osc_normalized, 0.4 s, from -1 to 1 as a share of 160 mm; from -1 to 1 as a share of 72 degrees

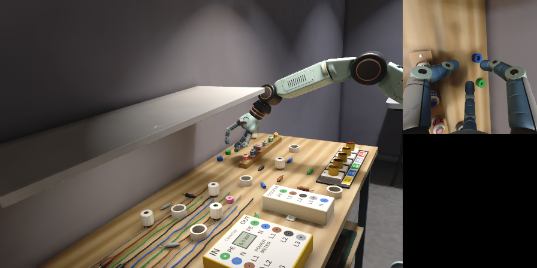R 738 115 76, 53 30 -80, 77 -57 29, 41, tips 0 -29 147, 24 14 147, -25 14 146. Base. Camera 114 1143 514, 58 -76 -30, -81 -58 -9

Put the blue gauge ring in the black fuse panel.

[0.274, 0.046, -0.125, 0.007, -0.030, -0.057, 0.42, 0.000, 0.000, 0.000, 0.000, 0.000, 0.000, 0.000, 0.000, 0.000, 0.000, 0.000, 0.000]
